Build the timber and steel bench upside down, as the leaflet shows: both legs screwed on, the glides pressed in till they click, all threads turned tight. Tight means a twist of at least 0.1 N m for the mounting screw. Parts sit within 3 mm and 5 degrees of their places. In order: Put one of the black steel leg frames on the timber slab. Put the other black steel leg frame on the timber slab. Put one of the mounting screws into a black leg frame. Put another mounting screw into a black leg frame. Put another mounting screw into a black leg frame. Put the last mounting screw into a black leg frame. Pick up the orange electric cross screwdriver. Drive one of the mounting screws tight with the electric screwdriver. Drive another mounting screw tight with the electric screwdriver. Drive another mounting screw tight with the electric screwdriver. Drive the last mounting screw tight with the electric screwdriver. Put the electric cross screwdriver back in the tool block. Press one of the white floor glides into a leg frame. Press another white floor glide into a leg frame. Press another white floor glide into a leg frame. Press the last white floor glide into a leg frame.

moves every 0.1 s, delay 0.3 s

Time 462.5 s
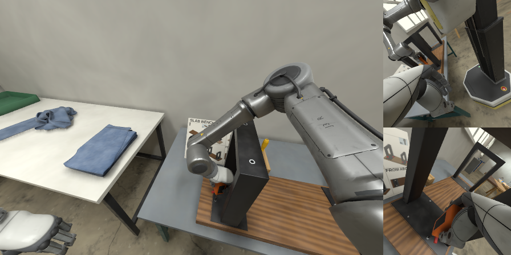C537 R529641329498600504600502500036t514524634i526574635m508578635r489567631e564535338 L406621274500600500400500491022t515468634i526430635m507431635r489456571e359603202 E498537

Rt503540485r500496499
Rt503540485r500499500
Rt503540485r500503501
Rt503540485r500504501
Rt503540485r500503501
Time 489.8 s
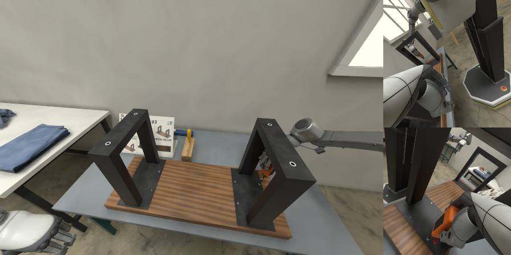C537 R596638350502600493401501485036t514525634i525575636m507579636r488569631e640547290 L406621274500600500400500491022t515468634i526430635m507431635r489456571e359603202 E498537

Rt502540485r500499500
R501505499t502540485r500501500
Rt502540485
Rt502540485r500501500
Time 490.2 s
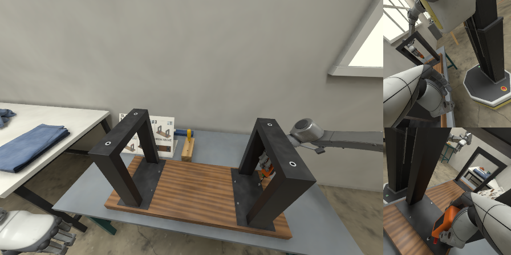C537 R596639350502600493401501485036t514525634i525575636m507579636r488565630e640547290 L406621274500600500400500491022t515468634i526430635m507431635r489456571e359603202 E498537

Rt502540485r500498500
R500505498t502540485
Rt502540485r500499500
Rt502540485r500503501
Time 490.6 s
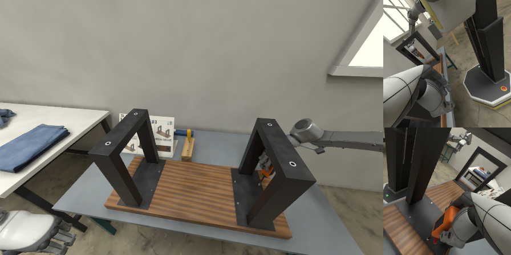C537 R596639350502600493401501485036t514525634i525575636m507579636r488566630e640548290 L406621274500600500400500491022t515468634i526430635m507431635r489456571e359603202 E498537

Rt502540485r500504501
Rt502540485r500502500
R501505498t502540485m499485496r500498499
Rt502540485
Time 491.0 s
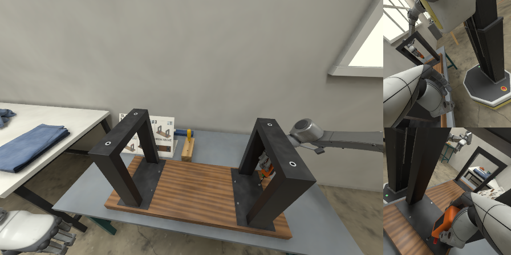C537 R596639350502600493401501485036t514525634i525575636m507579636r488566631e640548290 L406621274500600500400500491022t515468634i526430635m507431635r489456571e359603202 E498537

Rt502540485r501496499
Rt502540484r501499500
Rt502540484r500501500
Rt502540484r500502501
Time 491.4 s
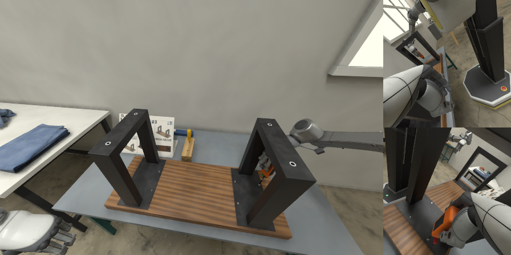C537 R596639350502600493401501485036t514525634i525575636m507579636r488566630e640548290 L406621274500600500400500491022t515468634i526430635m507431635r489456571e359603202 E498537

R501505499t502540484r500501500
Rt502540484r500499500
Rt502540485
Rt502540485
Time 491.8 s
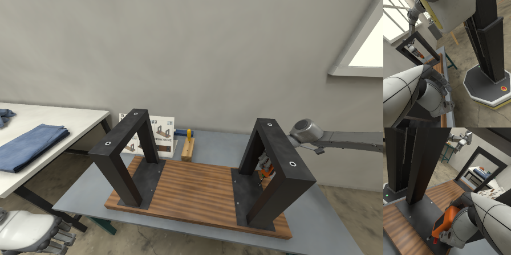C537 R596639350502600493401501485036t514525634i525575636m507579636r489567631e640548290 L406621274500600500400500491022t515468634i526430635m507431635r489456571e359603202 E498537

Rt502540484r500501500
Rt502540484
R500505498t502540484
Rt502540484r500498500
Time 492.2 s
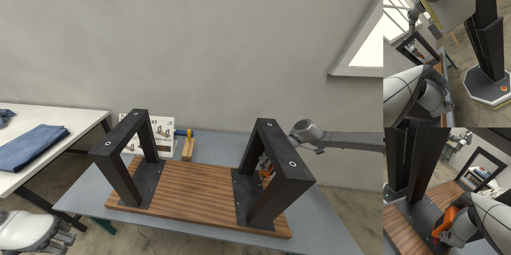C537 R596639350502600493401500485036t514525634i525575636m507579636r488566630e640548290 L406621274500600500400500491022t515468634i526430635m507431635r489456571e359603202 E498537

Rt502540484
Rt502540484r500499500
R501505498t502540484r500503501
Rt502540484m499484495r500504501
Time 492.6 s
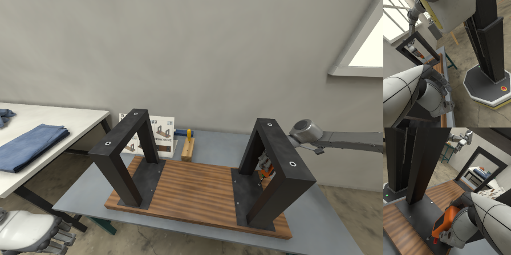C537 R595640350502600493401501485036t514525634i526575636m507579637r488566630e640548290 L406621274500600500400500491022t515468634i526430635m507431635r489456571e359603202 E498537

Rt502540485r500502500
Rt502540485r500498499
Rt502540485r500496499
Rt502540485r500496499
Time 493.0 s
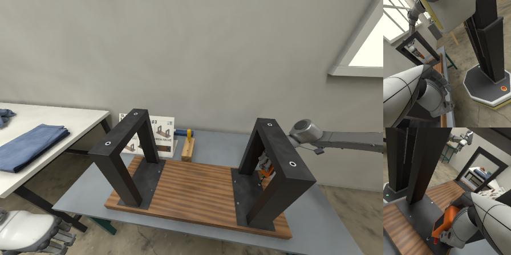C537 R596640350502600493401501484036t514525634i526575636m507579637r488569631e640548290 L406621274500600500400500491022t515468634i526430635m507431635r489456571e359603202 E498537

R501506499t502540485r500499500
Rt502540485r500503501
Rt502540485
Rt502540485
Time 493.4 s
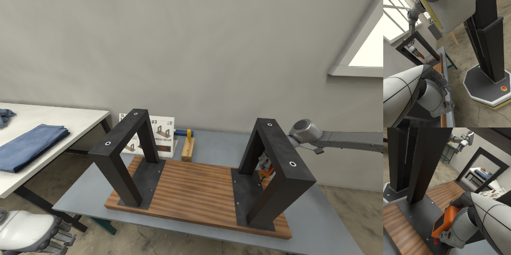C537 R595640350502600493401501483036t514525634i526575636m508580637r488565630e640548291 L406621274500600500400500491022t515468634i526430635m507431635r489456571e359603202 E498537

Rt502540485r500499500
Rt502540485
R501502498t502540485
R502497498t502540485r500502500
R503491499t502540485
R505483499t502540485r500501500
